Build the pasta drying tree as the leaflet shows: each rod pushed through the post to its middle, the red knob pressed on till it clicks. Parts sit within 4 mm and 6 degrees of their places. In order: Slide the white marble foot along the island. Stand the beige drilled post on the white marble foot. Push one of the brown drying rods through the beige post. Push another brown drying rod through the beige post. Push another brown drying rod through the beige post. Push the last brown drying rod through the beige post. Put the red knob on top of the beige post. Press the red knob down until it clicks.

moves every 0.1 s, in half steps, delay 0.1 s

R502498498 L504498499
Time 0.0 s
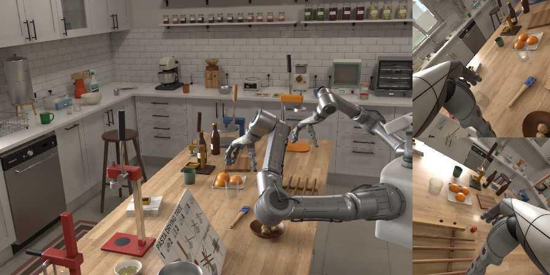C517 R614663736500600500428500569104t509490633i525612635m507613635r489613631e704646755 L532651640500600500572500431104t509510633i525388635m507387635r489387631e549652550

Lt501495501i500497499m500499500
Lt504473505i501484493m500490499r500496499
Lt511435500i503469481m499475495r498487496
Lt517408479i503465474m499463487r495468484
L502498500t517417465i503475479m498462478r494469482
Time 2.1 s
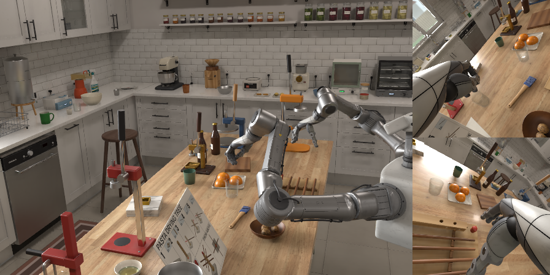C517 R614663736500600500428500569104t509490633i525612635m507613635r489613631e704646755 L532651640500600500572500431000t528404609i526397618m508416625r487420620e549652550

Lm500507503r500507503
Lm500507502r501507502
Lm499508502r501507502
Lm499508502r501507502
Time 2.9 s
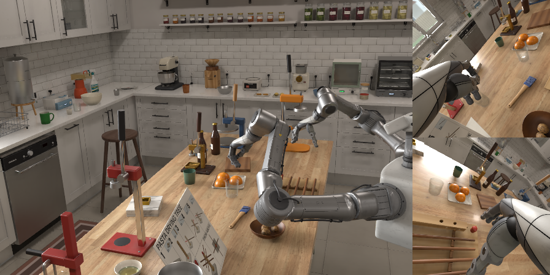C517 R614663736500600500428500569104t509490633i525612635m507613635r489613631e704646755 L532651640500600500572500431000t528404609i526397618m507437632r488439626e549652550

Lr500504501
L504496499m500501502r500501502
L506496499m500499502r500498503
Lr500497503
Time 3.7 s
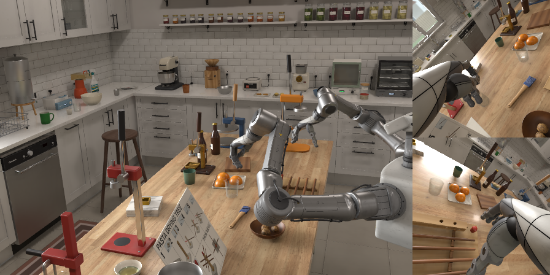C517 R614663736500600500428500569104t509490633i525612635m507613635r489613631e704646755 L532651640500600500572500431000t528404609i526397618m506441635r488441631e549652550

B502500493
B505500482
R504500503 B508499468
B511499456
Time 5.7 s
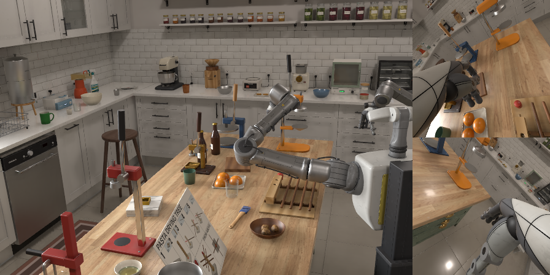C517 R707663782500600500489500599104t509490633i525612635m507613635r489613631e788646739 L583651760500600500511500401000t528404609i526397618m506441635r488441631e538652680

hold
hold
hold
L489502496502494500500
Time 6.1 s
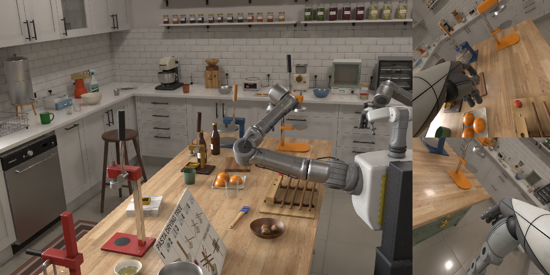C517 R706663782500600500489500599104t509490633i525612635m507613635r489613631e788646739 L582651760500600500511500401000t528404609i526397618m506441635r488441631e538652679

L467506491502486500500
L434516483506476501500
L408524480508468502500
L389530474508462502500
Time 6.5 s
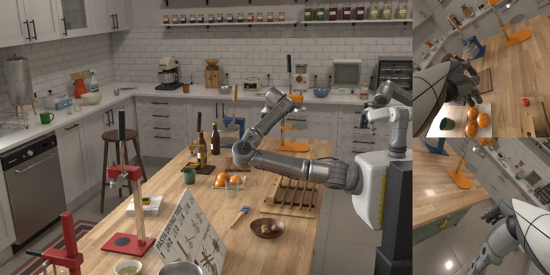C517 R706663782500600500488500599104t509490633i525612635m507613635r489613631e788646739 L572653758500600503524503403000t528404609i526397618m506441635r488441631e535652673

L379530472509460504500
L374532469509460504500
L374532467509464504500
L376532467509466506500
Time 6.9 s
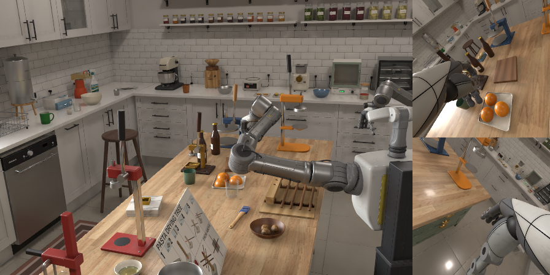C517 R706663781500600500489500599104t509490633i525612635m507613635r489613631e788646739 L543661753497600509552509415000t528404609i526397618m506441635r488441631e532647647

L378532466509468506500
L380532466509472506500e545390427
L381530464509474506500e542410453
L379532462509474506500
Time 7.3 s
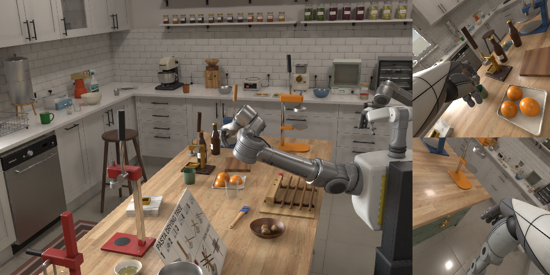C517 R706663781500600500489500599104t509490633i525612635m507613635r489613631e788646739 L521667748492599513566515426000t528404609i525397618m506441635r488441631e537631634

L376536459509474506500
L374536459509476506500
L374534459509476506500
L376536457507476505500
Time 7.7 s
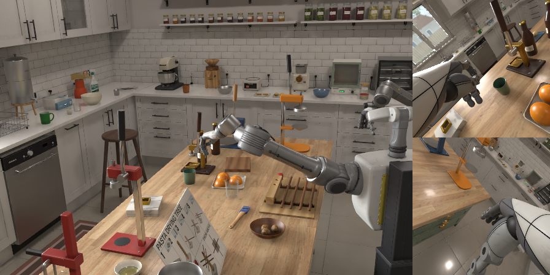C517 R706663782500600500489500599104t509490633i525612635m507613635r489613631e788646739 L491675740485598517578522442000t528404609i525397618m506441635r488441631e541623629

L378538456507478505500
L378538456507478507500
L378538456507478507500
L379540454507478507500
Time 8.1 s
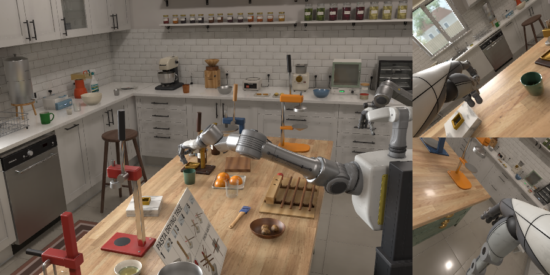C517 R706663782500600500489500599104t509490633i525612635m507613635r489613631e788646739 L465683732480596518586527456000t528404609i525397618m506441635r488441631e538629632

L381540452507478507500
L381544450507478507500
L383546450509476508500
L384548447508474510500
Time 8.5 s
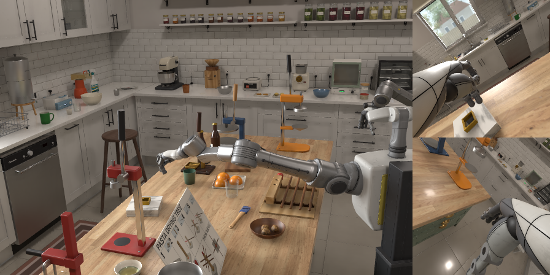C517 R706663781500600500489500599104t509490633i525612635m507613635r489613631e788646739 L443691724474595519590531468000t528404609i525397618m506441635r488441631e534638635

L388550445508472510500
L401552446508470512500
L416550451508470512500
L442538462508476512500
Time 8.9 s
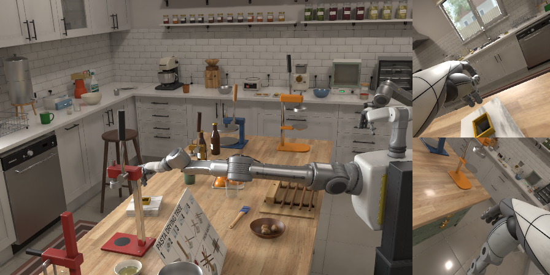C517 R706663782500600500489500599104t509490633i525612635m507613635r489613631e788646739 L418702712464592518592538491000t528405609i525397618m506441635r488441631e529661644

L466526475505482507500
L486512487503490505500
hold
hold
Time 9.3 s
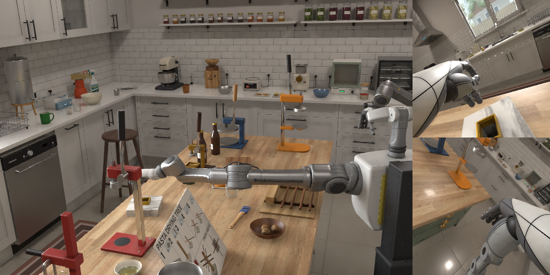C517 R706663782500600500489500599104t509490633i525612635m507613635r489613631e788646739 L412705709460590518591541499000t528405609i525397618m506441635r488441631e529667647

hold
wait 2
L504496499
hold
L504496499
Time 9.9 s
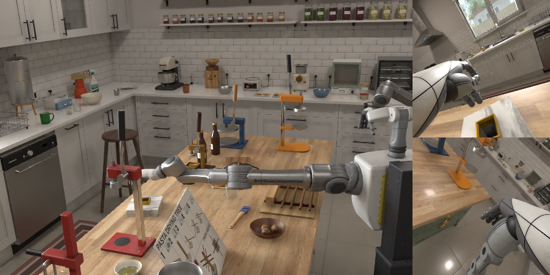C517 R706663782500600500489500599104t509490633i525612635m507613635r489613631e788646739 L412706709460590518591541499000t528405609i525397618m506441635r488441631e529668648

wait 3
L502500498
L502506498
L500514498500502500500
L499522496
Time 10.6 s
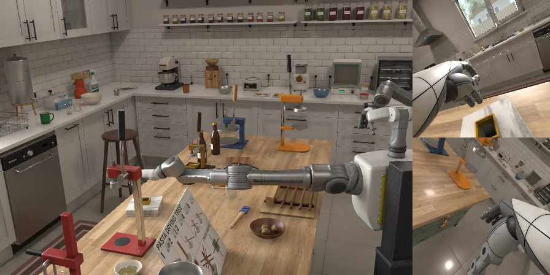C517 R706663781500600500489500599104t509490633i525612635m507613635r489613631e788646739 L412707710460590518591541499000t528405609i525397618m506441635r488441631e529668648

L496526497500502502500
L498528498500502502500
L500522498
L503520496
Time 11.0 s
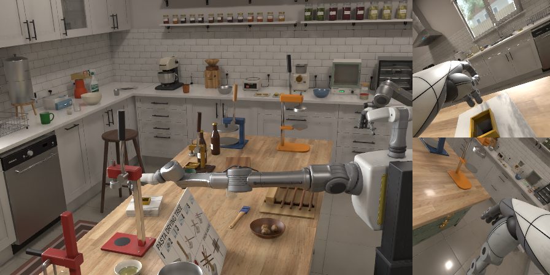C517 R706663782500600500489500599104t509490633i525612635m507613635r489613631e788646739 L411712710460590518591541497000t528405609i525397618m506441635r488441631e529673650

L505516497
L505514497
L507512497
L511508498
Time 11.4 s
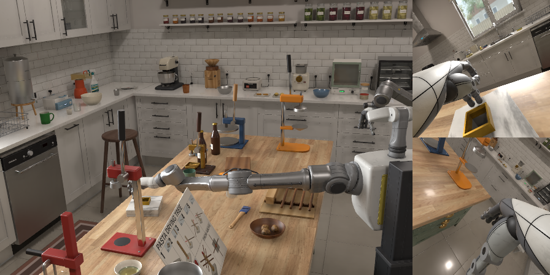C517 R706663781500600500489500599104t509490633i525612635m507613635r489613631e788646739 L411716709460590518591542497000t528405609i525397618m506441635r488441631e530675651

L513504496
L515498497
L513498496
L509496498
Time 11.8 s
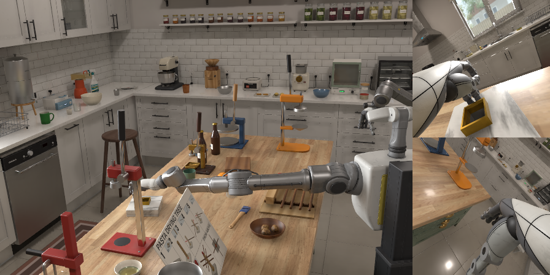C517 R706663781500600500489500599104t509490633i525612635m507613635r489613631e788646739 L413718709459590518591542497000t528405609i525397618m506441636r488441631e529675647

Lr501500500
Lm500501499r501501500
Lm500502498r501502500
Lr500503500
Lm500503498r500503500
L507496497r499503499
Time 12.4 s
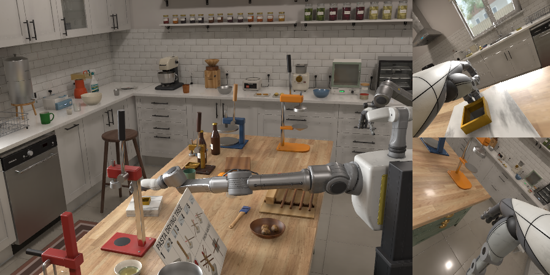C517 R706663782500600500489500599104t509490633i525612635m507613635r489613631e788646739 L413718709460590518591542497000t528405609i525397618m506441635r489441632e529674647

L511498498m500504499r499503498
L513498496m500504500r499503497
L517498497m500505500r499503497
L523500496502500498500m500507498r500505496
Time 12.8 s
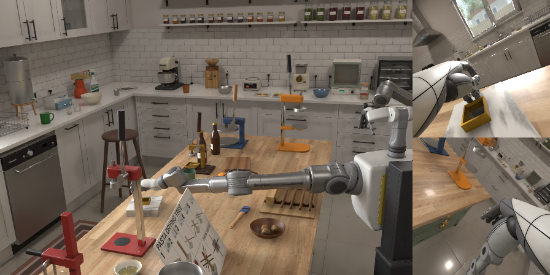C517 R706663782500600500489500599104t509490633i525612635m507613635r489613631e788646739 L414718709459590518591542497000t528405609i525397618m507439637r488438632e529674646

L527502497m499511496r501509495
L531502496m498515493r502515494
L537502497m498517492r502516494
Re493500503 L543502498e500472478
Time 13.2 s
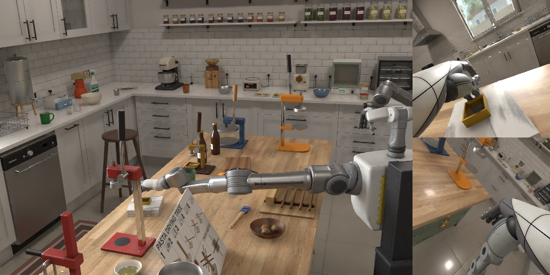C517 R706663782500600500488500599104t509490633i525612635m507613635r489613631e788646739 L418718709459589519591542497000t528405609i525397618m506437638r489436632e529669640

L545502499m499514494r501512495
L547502497m499511495
L551502498r500510495
L558502497m500510496
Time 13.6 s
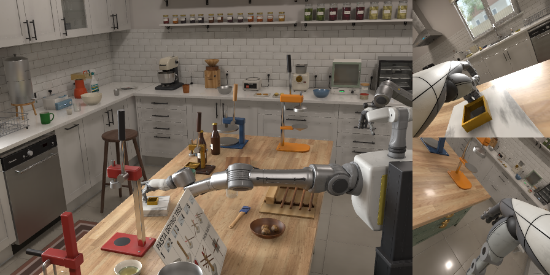C517 R706663782500600500489500599104t509490633i525612635m507613635r489613631e788646739 L425718708459589519591542497000t528405609i525397618m506439637r490439631e529663636

L562502498
L562502498m500509496
L562502498
L562504496
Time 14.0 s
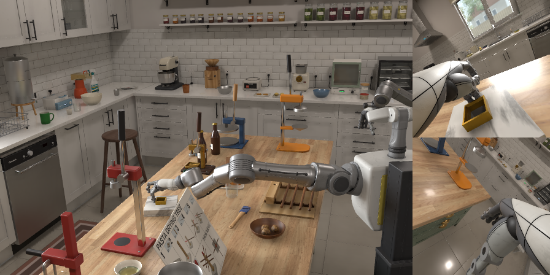C517 R706663781500600500489500599104t509490633i525612635m507613635r489613631e788646739 L436718708459589519590543497000t528405610i525397618m506439637r489438631e531650632

L564504496
L564502496m500509496
L562502496
L562502496
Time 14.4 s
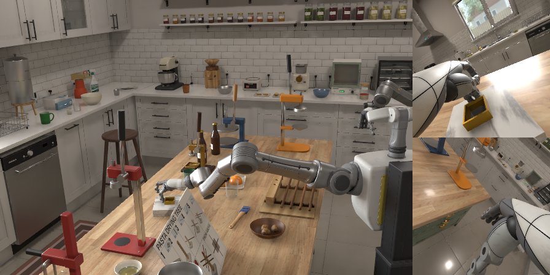C517 R706663781500600500489500599104t509490633i525612635m507613635r489613631e788646739 L447718708459589519590543497000t528405610i525397618m507438637r490438631e534639633

L562502496
L564502496m499509497
L562502496
L562502498
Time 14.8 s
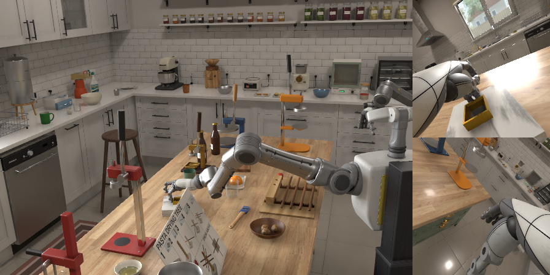C517 R706663782500600500489500599104t509490633i525612635m507613635r489613631e788646739 L456718707459589519590543497000t528405610i525397618m507437638r490438632e537632635

L562502498
L560502497m500509496
L556504497
L547502497
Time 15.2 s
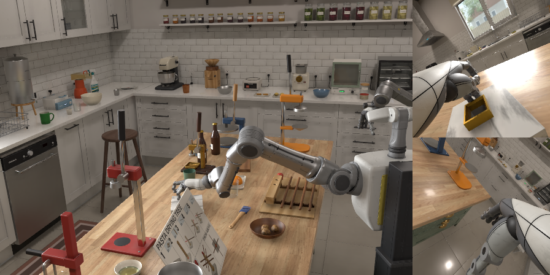C517 R706663781500600500489500599104t509490633i525612635m507613635r489613631e788646739 L466718707459589519590543497000t528405610i525397618m507437638r490438632e540626636

L539502498498500498500m499509497
L529502498
L523502498m499508497
hold
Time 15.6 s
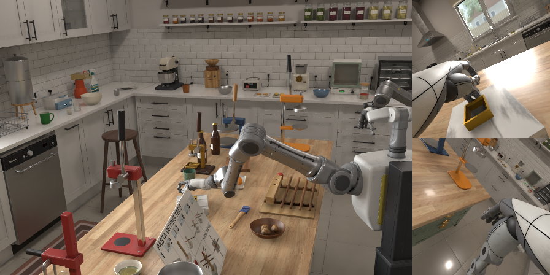C517 R706663782500600500489500599104t509490633i525612635m507613635r489613631e788646739 L471718707459589519590543496000t528405610i525397618m507436638r490437632e541624637

hold
hold
L511502498m499485486r498487485
L507500497i500512497m499467476r496472475
L498492498t500501500i500512498m498466476r495472477
